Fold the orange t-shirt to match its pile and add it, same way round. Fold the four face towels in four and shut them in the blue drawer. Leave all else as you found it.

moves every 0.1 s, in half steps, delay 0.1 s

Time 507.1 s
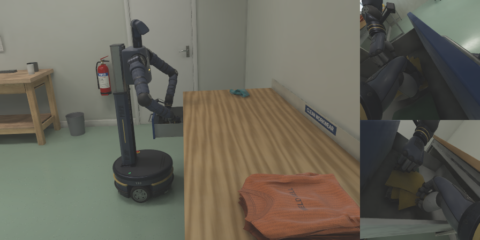C520 R478719802500596528530473592008t515537623i521559625m504560625r487559622l472561609e438634712 L457722831482598494500506600000t521456580i518457622m506456575r490460566l478462560e478635925

Rm500495500r500495500l501494500
R501498502t500504500i500496500m500495500r500495500l501494500 Li499497502
Rt500505500i500495500m500495500r500495500l500494500 Li499496502
Rm500495500r500494500l500495500 Li499496502
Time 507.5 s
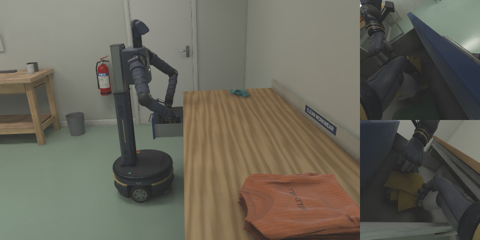C520 R478718803500596528530473592001t515538624i521555625m504555625r487553622l472554609e439633712 L457722831482598494500506600000t521456580i518456623m506456575r490460566l478462560e478635925

Rt500505500i500495500m500495500
Rt500506500i500494499m500495500
Rm500496500 Li500499500
Rt500504499i500496499m500499500
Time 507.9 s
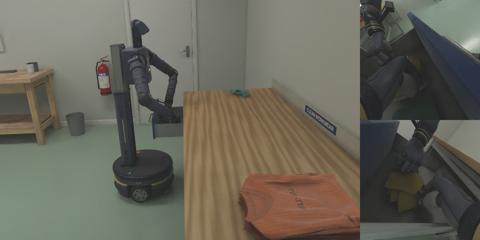C520 R478718803500596528530473592000t515541625i521552626m504550626r487547622l472549610e439633712 L457722831482598494500506600000t521456580i517452624m506456575r490460566l478462560e478635925

Rt501511496i499493497m500496498
Rt502518494i499490496m501495497
Rt502520493i498488495m501494497 Li500498501
hold
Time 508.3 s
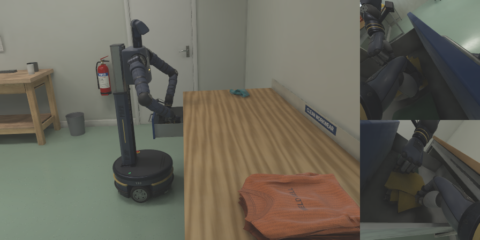C520 R478718803500596528530473592000t514543625i522550626m504548625r487547622l472549609e439633712 L457722831482598494500506600000t521456580i518454624m506456575r490460566l478462560e478635925

hold
hold
Li499499500
hold
hold
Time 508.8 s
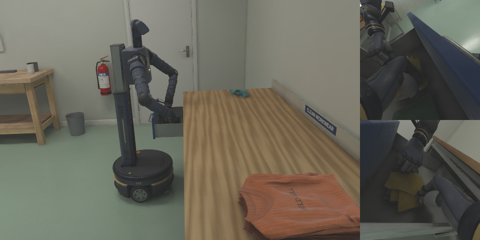C520 R478718803500596528530473592000t514544625i521551626m504548626r487547622l472549609e439634712 L457722831482598494500506600000t521456580i517454624m506456575r490460566l478462560e478635925

hold
Li500498501
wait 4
Li499499500
hold
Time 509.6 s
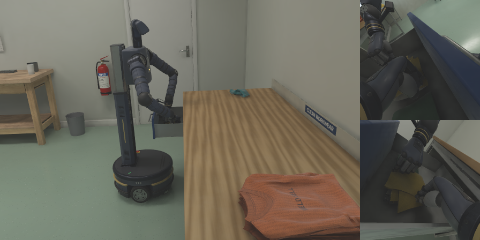C520 R478718803500596528530473592000t514544625i521551626m504548626r487547622l472549609e439633712 L457722831482598494500506600000t521456580i518453624m506456575r490460566l478462560e478635925

hold
hold
Li500498501
hold
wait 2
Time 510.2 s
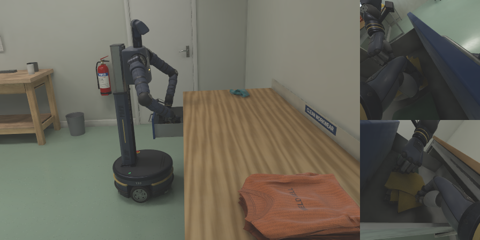C520 R478718803500596528530473592000t514544625i521551626m504548626r487547622l472549609e439633712 L457722831482598494500506600000t521456580i518453624m506456575r490460566l478462560e478635925

hold
Li499499500
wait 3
Li500498501
hold
hold
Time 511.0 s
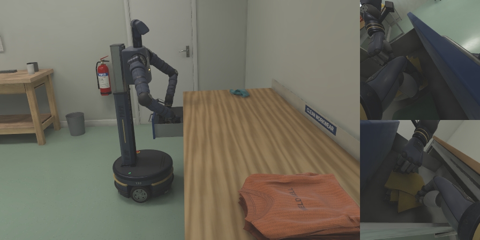C520 R478718803500596528530473592000t514544625i521551626m504548626r487547622l472549609e439633712 L457722831482598494500506600000t521456580i517454624m506456575r490460566l478462560e478635925

hold
hold
Li499499500
hold
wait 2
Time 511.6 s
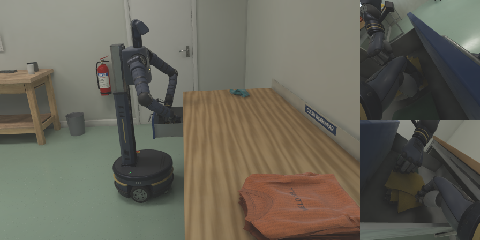C520 R478718803500596528530473592000t514544625i521551626m504548626r487547622l472549609e439633712 L457722831482598494500506600000t521456580i518454624m506456575r490460566l478462560e478635925

Li500498501
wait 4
Li499499500
hold
hold
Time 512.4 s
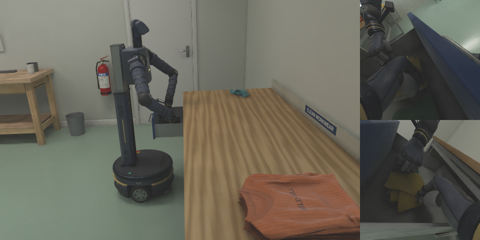C520 R478718803500596528530473592000t514544625i521551626m504548626r487547622l472549609e439633712 L457722831482598494500506600000t521456580i517453624m506456575r490460566l478462560e478635925

hold
R495498497498500501500 Li499500500
R493498496496498501500 Li500499500
R488498495492496502500 Li500501500
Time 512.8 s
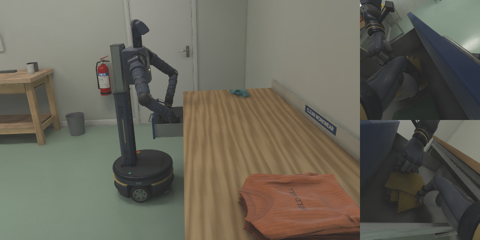C520 R478718803500596528530474592000t514544625i521551626m504548626r487547622l472549609e439633711 L457722831482598494500506600000t521456580i517452624m506456575r490460566l478462560e478635925

R484498494489496505500
R483496493487494506500e536474495 Li500500501
R486498494485494505500e535476498
R490504495489496503500e521490502
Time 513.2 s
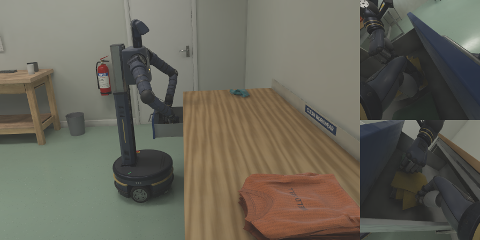C520 R475717801496598521527481594000t514544625i521551626m504548626r487547622l472549609e445629710 L457722831482598494500506600000t521456580i517453624m506456575r490460566l478462560e478635925

R493510498493498504500t501500500i500499500m500502500r500504500l500503500
R496516499495498504500t500499499i501500500m500503500l500504500
R498518501497498503500t500499499
R498516501499498502500t501510497i500492497m500495499r500497500l500498500
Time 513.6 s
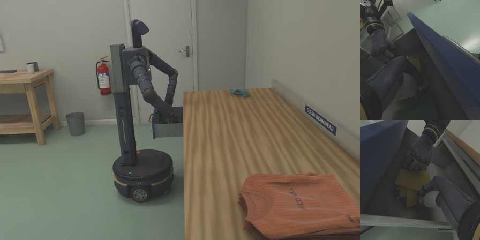C520 R473719800493599514525488596000t514542625i521552626m504550626r487550622l473551609e448628711 L457722831482598494500506600000t521456580i517453624m506456575r490460566l478462560e478635925

R500512500498498501500t502516495i499490496m500493498
R498506501t502519494i498490496m500493498
R495502504t503519493i498491496m501494497
R493500506501500502500t503519494
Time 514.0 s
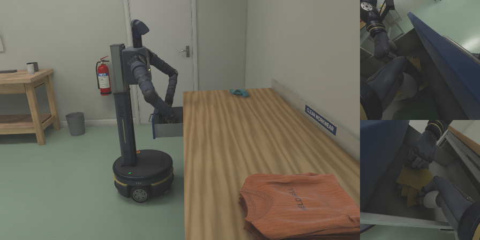C520 R473722800492599512524490597000t513542625i522548625m503548626r487547622l472550609e449629712 L457722831482598494500506600000t521456580i517453624m506456575r490460566l478462560e478635925

R492500507
R490500507
R488498510
R487498512
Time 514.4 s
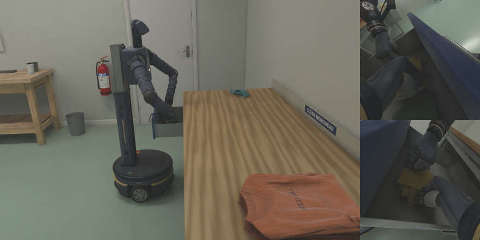C520 R471722802491599513524490596000t513543625i522547625m504548626r487547622l473549609e448630713 L457722831482598494500506600000t521456580i517453624m506456575r490460566l478462560e478635925

R486500510501500502500
R488500510
R490500509 Li499498501
R492500507
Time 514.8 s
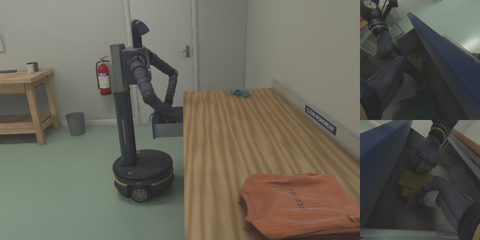C520 R468722804491599513524490596000t513543625i522547625m504548626r487546622l473549609e447632713 L457722831482598494500506600000t521456580i517453624m506456575r490460566l478462560e478635925

R495500504
hold
hold
hold
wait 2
